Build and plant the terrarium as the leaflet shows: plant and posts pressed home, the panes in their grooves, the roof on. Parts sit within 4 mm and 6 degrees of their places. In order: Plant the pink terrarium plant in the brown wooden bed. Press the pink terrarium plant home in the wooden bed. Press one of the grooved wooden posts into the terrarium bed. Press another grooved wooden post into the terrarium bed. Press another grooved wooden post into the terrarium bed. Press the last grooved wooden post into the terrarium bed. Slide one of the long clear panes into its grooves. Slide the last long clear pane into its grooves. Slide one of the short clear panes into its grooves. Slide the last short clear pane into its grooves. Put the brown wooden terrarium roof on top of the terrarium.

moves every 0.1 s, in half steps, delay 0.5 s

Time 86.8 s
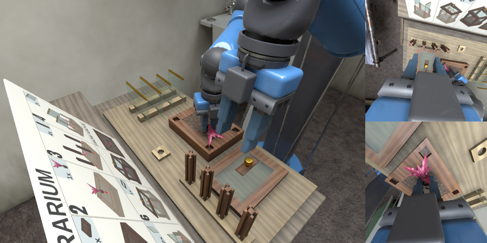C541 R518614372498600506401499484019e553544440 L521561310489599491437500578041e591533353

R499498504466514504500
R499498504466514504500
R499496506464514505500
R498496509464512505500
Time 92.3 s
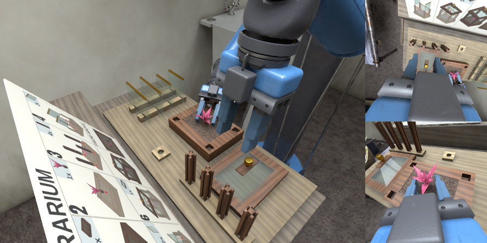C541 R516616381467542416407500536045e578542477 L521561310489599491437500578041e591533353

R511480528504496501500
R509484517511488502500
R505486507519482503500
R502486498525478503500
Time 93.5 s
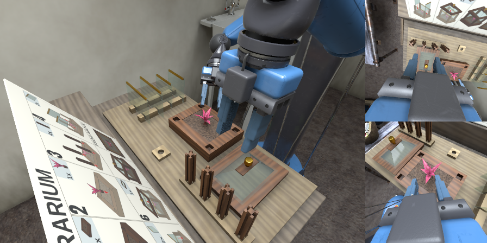C541 R521607390484563424401489512045e589539480 L521561310489599491437500578041e591533353

R499488494527474505500
R499488494527476505500
R497486494527476503500
R497486496527474503500
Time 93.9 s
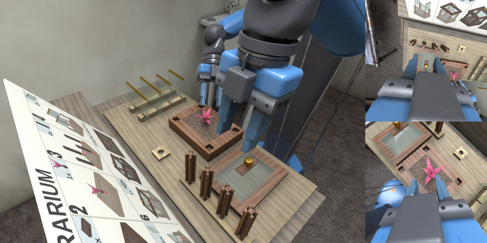C541 R521605389495577437402485490045e584541478 L521561310489599491437500578041e591533353

R500490498529474505500
R498492498529474505500
R498492498527476503500
R498492498527476503500
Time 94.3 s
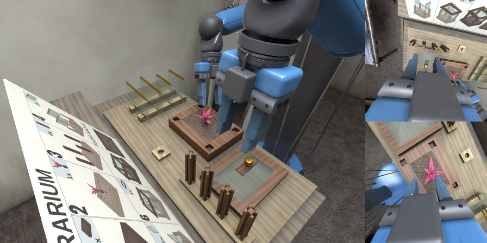C541 R521602388503590457407487466045e573544472 L521561310489599491437500578041e591533353

R498494500525478503500
R497496496517486503500
R497500494508492500500
hold
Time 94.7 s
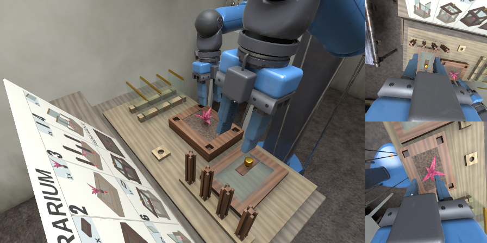C541 R520600387506597475414493449045e567546466 L521561310489599491437500578041e591533353

R500502500
hold
hold
R500500498502504502494
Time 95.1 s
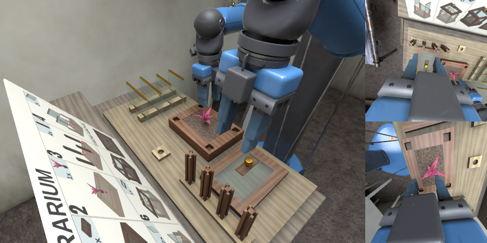C541 R520599387506599491422499437045e561546459 L521561310489599491437500578041e591533353

R499502496502510502476
R497504493502518502500
R494506491505526503460
R494506489507532503466
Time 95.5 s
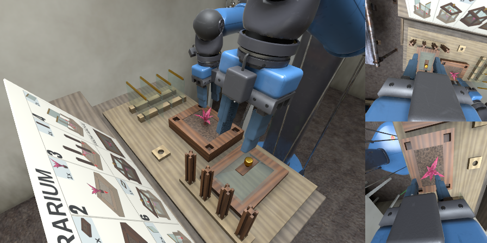C541 R519600387507599492423500437045e560546457 L521561310489599491437500578041e591533353

R494506489507532503500
R494506491507532505500
R494506491507528503500
R497504493504520501500
